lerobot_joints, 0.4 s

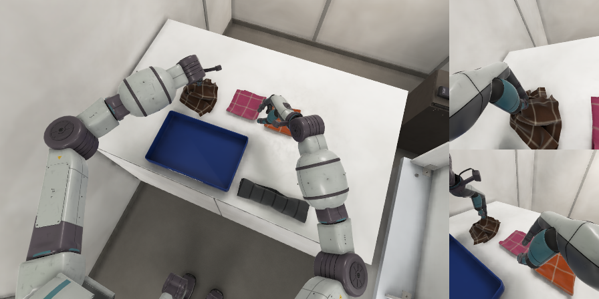R joints 91 25 -54 78 73 -54 25, 900 42 934, -13 53 -84, 92 37 10, 11, tips 22 36 153, 23 81 155, 9 54 93. L joints 110 42 -84 72 48 -78 81, 957 367 906, 3 -4 -100, -71 -71 0, 0, tips 18 -48 153, 25 -63 154, 9 -56 78. Torso joints 405. Base. Camera 404 -83 1847, 30 20 -93, 45 -89 -4
{"right_j1.pos": 90.6, "right_j2.pos": 25.2, "right_j3.pos": -53.9, "right_j4.pos": 77.7, "right_j5.pos": 73.0, "right_j6.pos": -53.9, "right_j7.pos": 24.7, "right_grip.pos": 10, "right_thumb_x.pos": 21.6, "right_thumb_y.pos": 35.7, "right_thumb_z.pos": 153.5, "right_index_x.pos": 23.2, "right_index_y.pos": 80.8, "right_index_z.pos": 155.3, "right_middle_x.pos": 8.7, "right_middle_y.pos": 54.1, "right_middle_z.pos": 92.6, "left_j1.pos": 110.5, "left_j2.pos": 41.5, "left_j3.pos": -84.0, "left_j4.pos": 72.4, "left_j5.pos": 47.7, "left_j6.pos": -77.7, "left_j7.pos": 81.4, "left_grip.pos": 0, "left_thumb_x.pos": 18.3, "left_thumb_y.pos": -48.0, "left_thumb_z.pos": 153.1, "left_index_x.pos": 25.3, "left_index_y.pos": -62.9, "left_index_z.pos": 154.4, "left_middle_x.pos": 8.9, "left_middle_y.pos": -56.1, "left_middle_z.pos": 78.2, "t1.pos": 405.1, "forward.pos": 0.0, "left.pos": 0.0, "turn_left.pos": 0.0}

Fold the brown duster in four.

{"right_j1.pos": 90.7, "right_j2.pos": 25.3, "right_j3.pos": -53.9, "right_j4.pos": 77.7, "right_j5.pos": 73.1, "right_j6.pos": -54.0, "right_j7.pos": 24.8, "right_grip.pos": 9, "right_thumb_x.pos": 21.6, "right_thumb_y.pos": 35.1, "right_thumb_z.pos": 153.3, "right_index_x.pos": 23.2, "right_index_y.pos": 81.0, "right_index_z.pos": 155.1, "right_middle_x.pos": 8.6, "right_middle_y.pos": 54.3, "right_middle_z.pos": 92.4, "left_j1.pos": 110.6, "left_j2.pos": 41.6, "left_j3.pos": -83.9, "left_j4.pos": 72.8, "left_j5.pos": 47.7, "left_j6.pos": -77.7, "left_j7.pos": 81.4, "left_grip.pos": 0, "left_thumb_x.pos": 22.4, "left_thumb_y.pos": -60.5, "left_thumb_z.pos": 149.5, "left_index_x.pos": 27.3, "left_index_y.pos": -50.3, "left_index_z.pos": 149.4, "left_middle_x.pos": 9.0, "left_middle_y.pos": -56.2, "left_middle_z.pos": 78.1, "t1.pos": 405.1, "forward.pos": -0.1, "left.pos": -0.2, "turn_left.pos": 0.0}
